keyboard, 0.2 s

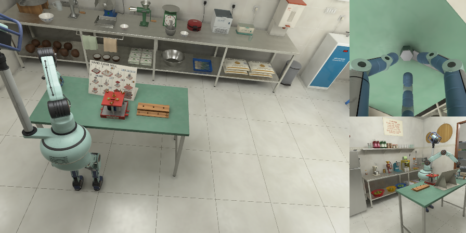R -895 1381 1565, 0 100 0, -12 0 99, 36, tips 0 -26 147, 23 13 147, -22 13 147. Base. Camera 1437, 8 73 68, 99 -11 0

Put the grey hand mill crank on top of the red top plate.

> a1 f7 s2 i1 q1
